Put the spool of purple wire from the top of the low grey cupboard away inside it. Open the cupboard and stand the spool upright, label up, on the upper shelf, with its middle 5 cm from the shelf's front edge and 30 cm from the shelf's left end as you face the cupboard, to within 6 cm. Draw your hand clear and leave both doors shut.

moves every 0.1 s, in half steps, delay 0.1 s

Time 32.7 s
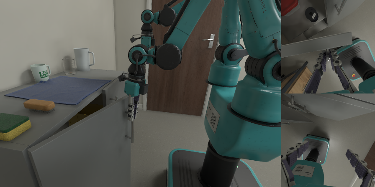C522 R509544463500600500517500598116e602435453 L490582386491600504542500591011e558447373

L396494549502464501500
L412494537501470502500
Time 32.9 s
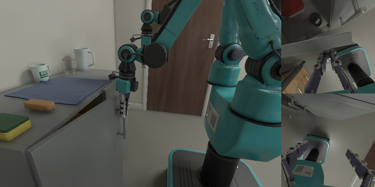C522 R509544463500600500517500598116e602435453 L480582392491600503531500595011e553450375

L436494524499478502500
L459494514499486502500
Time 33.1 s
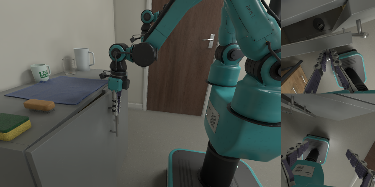C522 R508545463500600500517500598116e602435453 L472582395490599502522500598011e550453377

L481494508
L495494503500498500500
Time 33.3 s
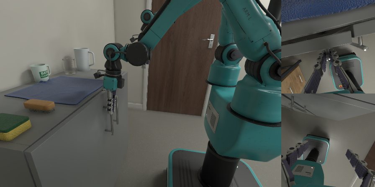C522 R508544463500600500517500598116e602435453 L469582396490599502518500598011e550453377

hold
hold
